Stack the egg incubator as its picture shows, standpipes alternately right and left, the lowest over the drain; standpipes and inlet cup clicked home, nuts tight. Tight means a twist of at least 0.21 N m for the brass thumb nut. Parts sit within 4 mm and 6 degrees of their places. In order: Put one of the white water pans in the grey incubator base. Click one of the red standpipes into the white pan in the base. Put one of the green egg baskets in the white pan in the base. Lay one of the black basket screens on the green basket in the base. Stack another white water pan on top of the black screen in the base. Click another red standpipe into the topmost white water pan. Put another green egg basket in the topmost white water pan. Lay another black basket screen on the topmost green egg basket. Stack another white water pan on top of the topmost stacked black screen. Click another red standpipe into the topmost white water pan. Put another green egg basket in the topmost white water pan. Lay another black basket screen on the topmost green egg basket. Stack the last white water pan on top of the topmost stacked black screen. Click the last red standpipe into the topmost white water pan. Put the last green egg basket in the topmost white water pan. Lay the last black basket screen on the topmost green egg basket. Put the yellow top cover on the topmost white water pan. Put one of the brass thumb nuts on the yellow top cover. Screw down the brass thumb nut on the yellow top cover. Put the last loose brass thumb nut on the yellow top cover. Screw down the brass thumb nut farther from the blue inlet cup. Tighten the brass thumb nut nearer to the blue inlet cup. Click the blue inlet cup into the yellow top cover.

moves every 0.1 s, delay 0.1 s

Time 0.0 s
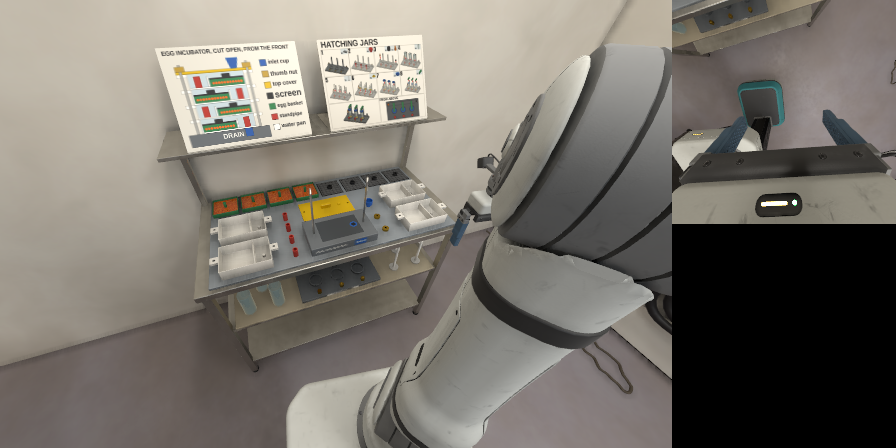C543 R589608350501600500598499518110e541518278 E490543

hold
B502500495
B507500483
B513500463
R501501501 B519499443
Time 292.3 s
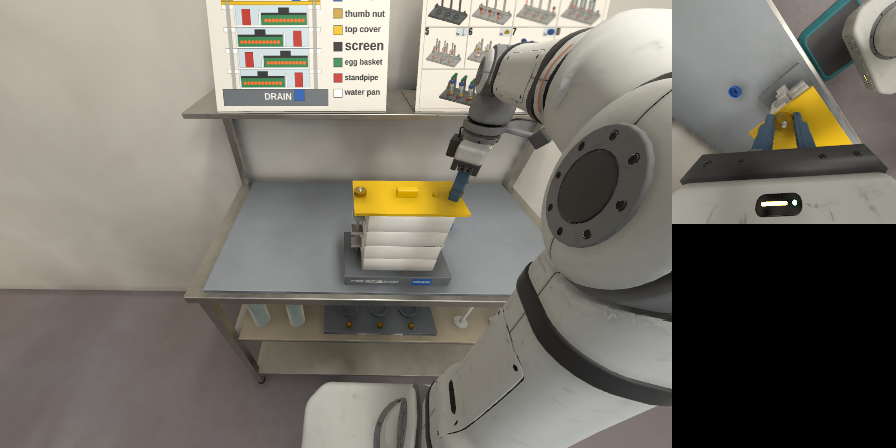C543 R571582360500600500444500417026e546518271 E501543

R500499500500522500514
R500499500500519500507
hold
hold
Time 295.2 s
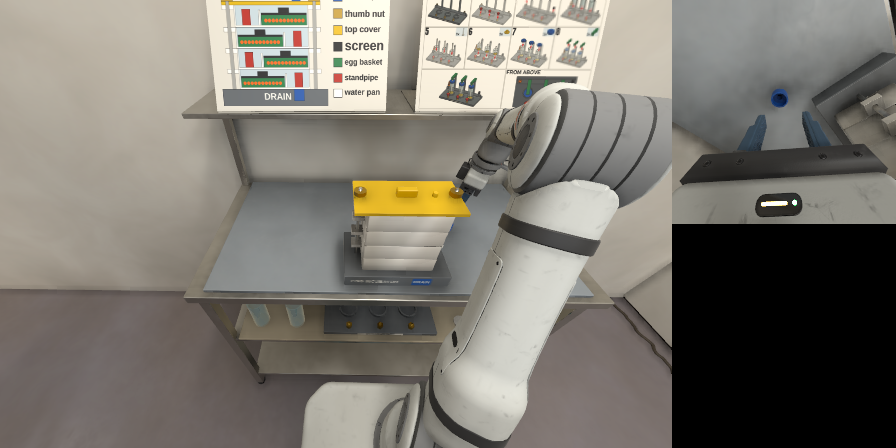C543 R594619392487599507447499416052e565531309 E501543

R501525504
R500511501501499500500
R500502500
R500500500
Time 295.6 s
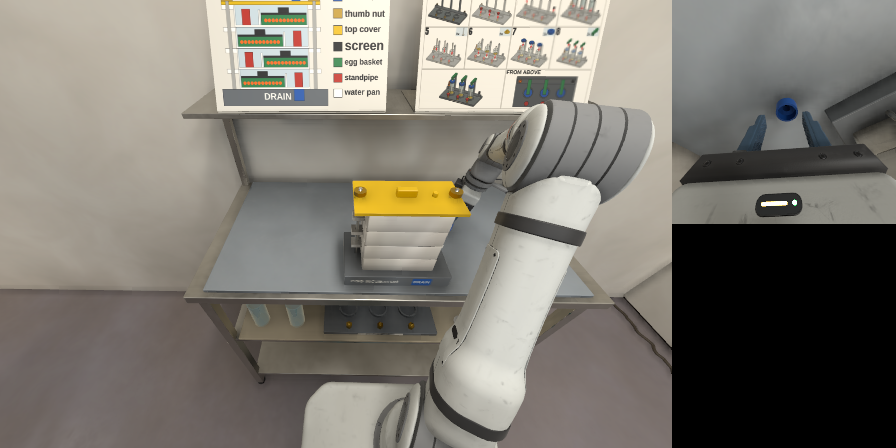C543 R594628393485599508449500414052e567533312 E501543

hold
R500500500
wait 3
R498508498
R497516497
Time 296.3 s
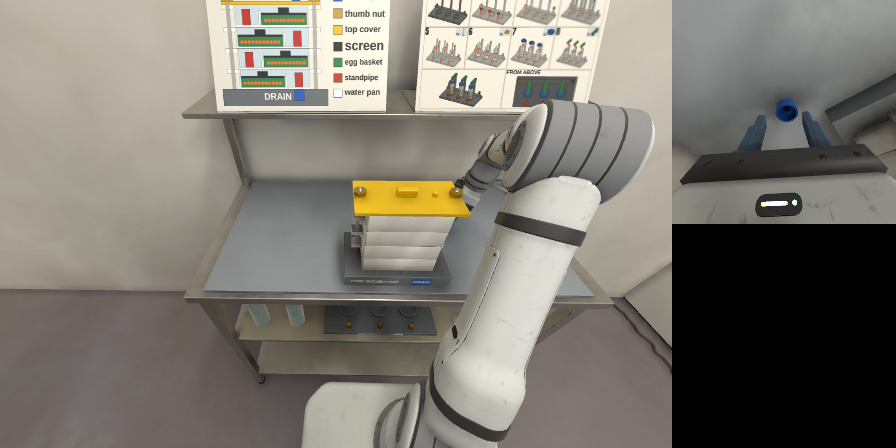C543 R594629393486599509449500414052e567533312 E501543

R497520497
R499518499
R499513499
R500507499
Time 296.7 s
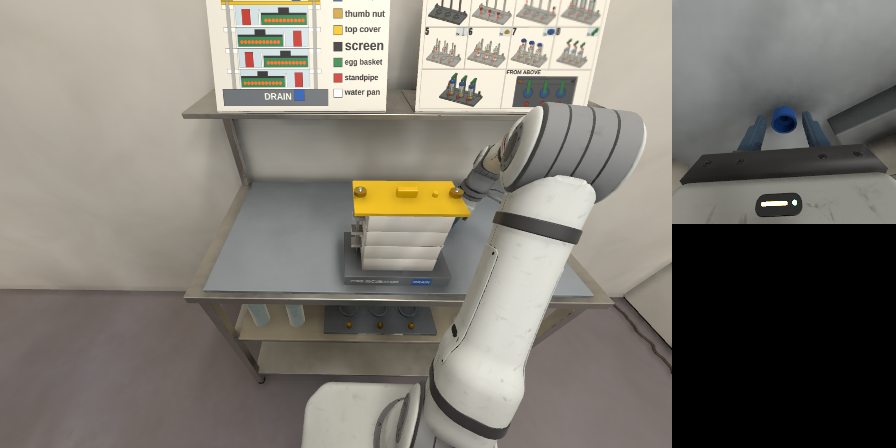C543 R593636393485599508449500414052e567534314 E501543

R500502500
hold
R500500500500500500460
R500500500500500500460
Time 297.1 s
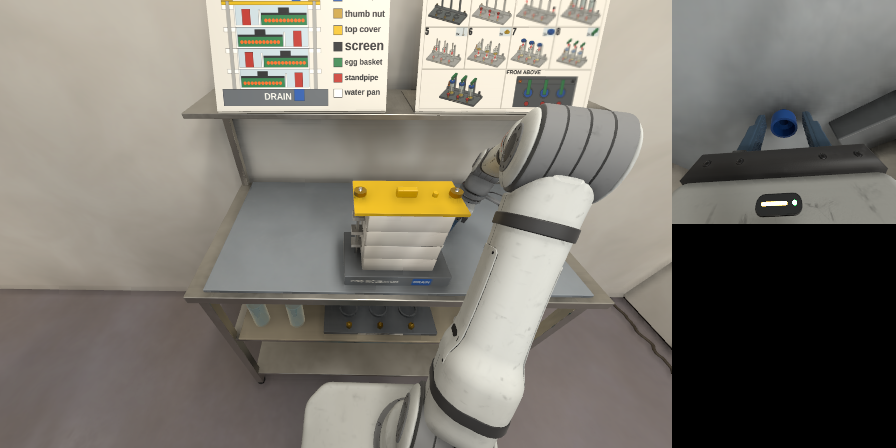C543 R593637393485599508449500414051e567534314 E501543

R500499500500500500460
R500500500500500500460
R500500500500500500465
hold
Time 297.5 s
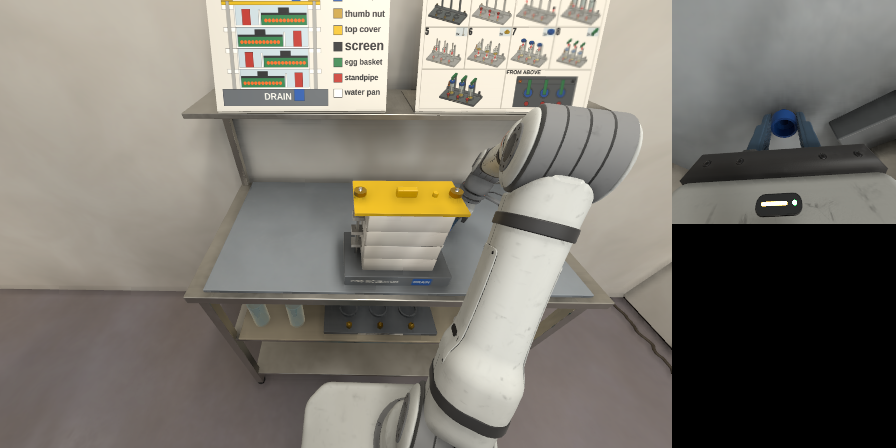C543 R593637393485599508449500414034e567534314 E501543

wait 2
R500487500
R500474500
R499466498500498499500
R499469496499496498500
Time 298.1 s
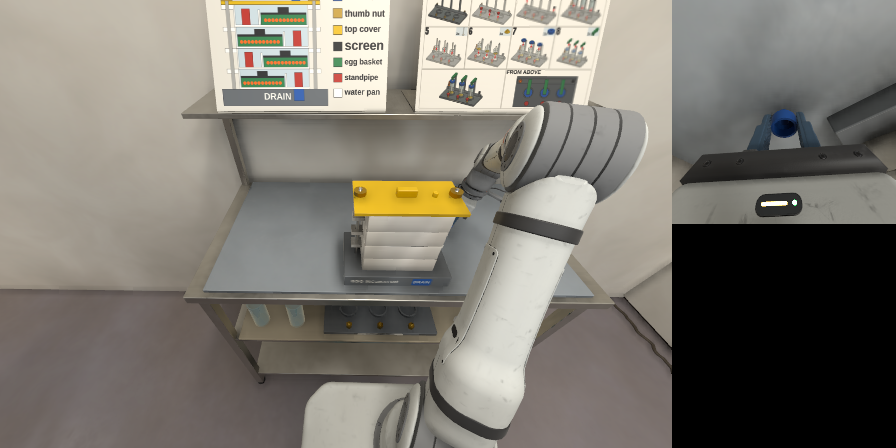C543 R593630393486599509449500414033e566532311 E501543

R500480498498497498500
R500492499499499499500
hold
hold
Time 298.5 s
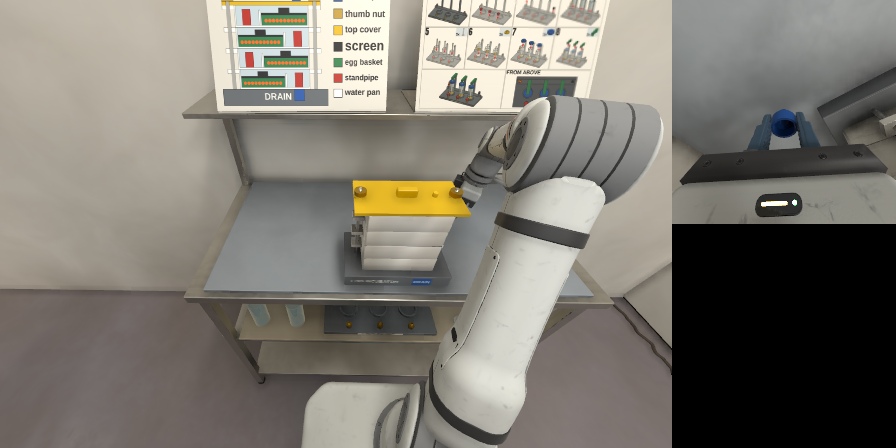C543 R593624392487599507452500412034e565531310 E501543

R498482494499496497500
R497464488497493495500
R494450482497491493500
R494449479497490494500
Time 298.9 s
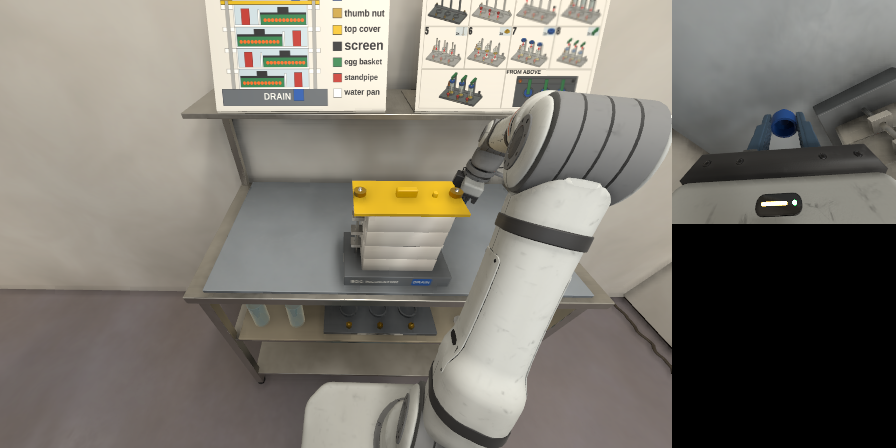C543 R592614389492600504458500409034e561527304 E501543

R493448479498489495500
R492447480498490496500
R489448481498490497500
R485449481499490499500
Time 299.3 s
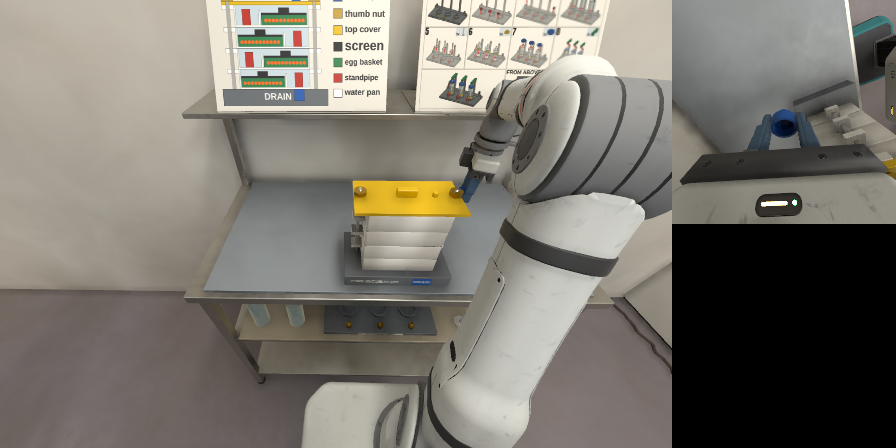C543 R589593380499600501471501404034e555523293 E501543

R481451480500490500500
R476455478500490502500
R467464476500490504500
R459474475500491506500
